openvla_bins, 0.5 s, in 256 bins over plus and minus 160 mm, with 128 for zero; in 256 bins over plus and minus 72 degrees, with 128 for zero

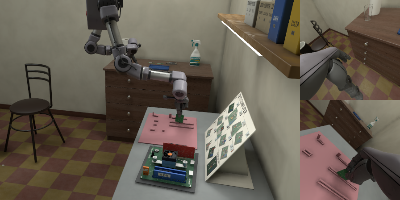R 171 85 1531, 9 93 37, 12 -37 92, 3, tips 14 38 124, 21 53 124, 5 60 126, -12 42 56, -27 39 52. L -139 -276 2175, 34 84 42, 78 0 -63, 96, tips 15 12 123, 26 -105 124, 5 -106 125, -16 -106 122, -40 -102 103. Base. Camera 713, 4 -92 -38

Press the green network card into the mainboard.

128 128 128 128 128 128 48 129 120 129 129 136 129 128 130 127 128 126 133 128 127 132 128 128 128 128 128 128 255 128 128 128 128 128 128 128 128 128 128 128 128 128 128 128 128 128 128
